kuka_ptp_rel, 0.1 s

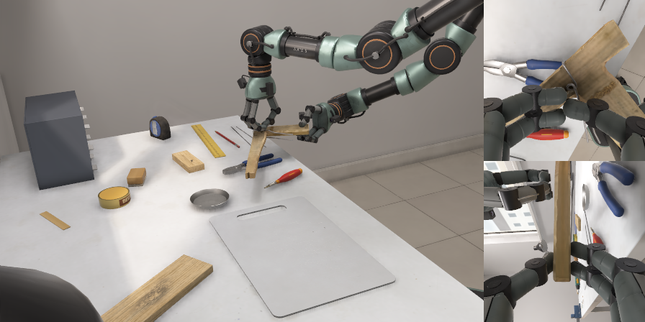R joints 22 -7 43 91 -74 65, 545 58 842, 21 98 1, -1 1 -100, 9, tips 0 -14 145, 12 12 146, -12 11 146. L joints 47 -12 48 -8 -96 71, 637 124 856, 0 0 -100, -45 -89 0, 0, tips 0 8 129, 12 -6 130, -12 -6 130. Torso joints 733. Camera 149 1296 1302, 39 -83 -39, -91 -41 -6

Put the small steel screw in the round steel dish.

R: GRIP(0.0)
L: PTP_REL {A1 0.51, A2 0.21, A3 -0.91, A4 0.48, A5 0.09, A6 -2.85}
L: GRIP(9.9)
L: SET_thumb({thumb_x 0.0, thumb_y 1.4, thumb_z 0.5})
L: SET_index({index_x 0.0, index_y -1.6, index_z 0.5})
L: SET_middle({middle_x 0.0, middle_y -1.1, middle_z 0.5})
